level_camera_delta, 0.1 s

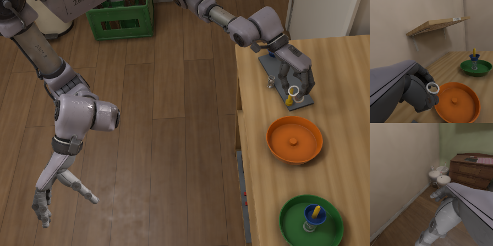R -328 839 353, 31 78 -55, -93 13 -34, 96, tips 15 -12 123, 26 105 124, 5 106 125, -16 106 122, -40 102 103. L 243 967 753, 1 90 -44, -85 25 47, 23, tips 14 -28 124, 22 -64 125, 5 -67 125, -12 -43 56, -28 -40 51. Base. Camera 1132, -7 82 56, 100 8 0

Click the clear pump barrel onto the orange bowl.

R500500500500500500500 L500511472487496514485t506460481i498521492m500520491r500500500l500500500 B500500500
